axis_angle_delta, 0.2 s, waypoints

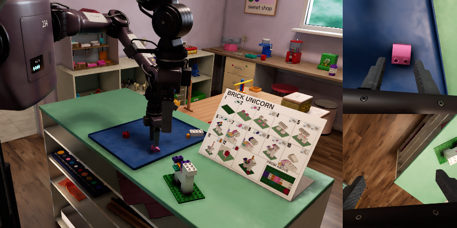R 488 -153 378, 0 0 -100, 0 100 0, 110. L 418 341 51, 0 0 -100, 38 -92 0, 44. Base. Camera 509 -782 644, -2 92 -38, 100 4 5

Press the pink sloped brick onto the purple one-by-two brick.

right position: 0.0 0.0 0.0; rotation: 0.76 0.65 -0.09 0.1
left position: 0.0 -0.1 0.0; rotation: 0.68 0.66 -0.32 0.1
base: 0.0 0.0 0.0
